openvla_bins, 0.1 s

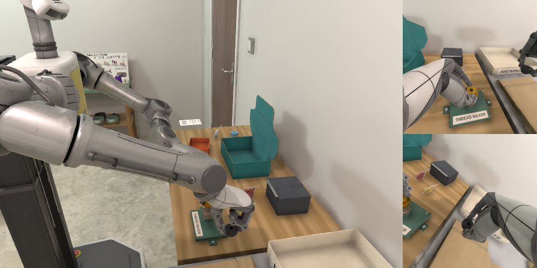R 74 229 655, 0 90 43, 98 -10 19, 14, tips 15 29 134, 17 71 135, 7 49 68, -11 46 60. L 20 197 833, 18 96 -23, -97 12 -23, 11, tips 15 -31 134, 17 -70 135, 7 -47 74, -11 -44 65. Base. Camera 636, -1 -91 -42

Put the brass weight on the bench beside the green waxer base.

128 128 128 128 128 128 0 128 128 128 128 128 128 128 128 128 128 128 128 124 125 133 128 120 124 0 129 127 127 129 129 127 128 128 127 128 128 128 128 128 128
